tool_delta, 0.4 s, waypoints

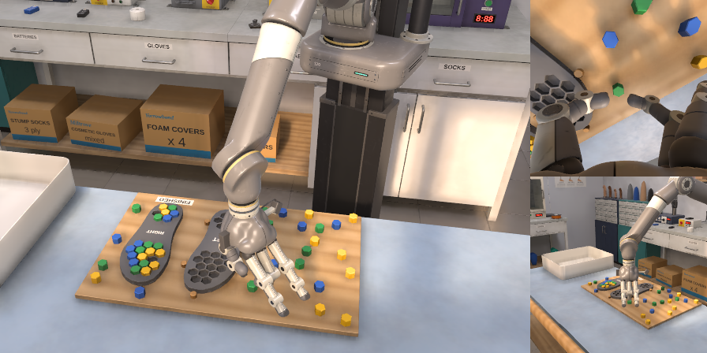R -21 815 815, 7 100 -7, 69 -10 -71, 27, tips 0 -27 158, 30 125 157, 0 24 160, -30 125 157. Base. Camera 862, 1 56 83, 100 -1 0

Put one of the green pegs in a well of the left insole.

R607427484500505449499t500500500i500500500m500500500r500500500 B500500500
